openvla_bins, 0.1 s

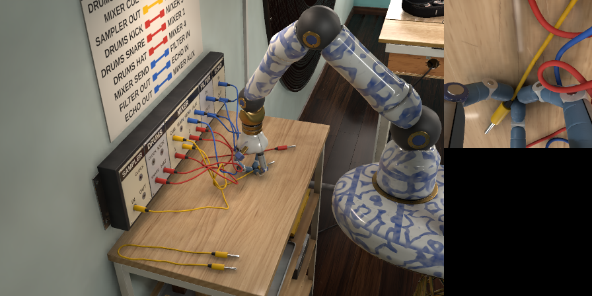R 95 72 1492, 5 83 56, -55 -44 71, 6, tips 0 -15 132, 7 4 132, -9 6 132. Base. Camera 896, -5 -83 -56

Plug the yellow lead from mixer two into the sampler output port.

128 127 127 128 128 128 9 128 128 128 127 128 128 128 128 128 128 128 128
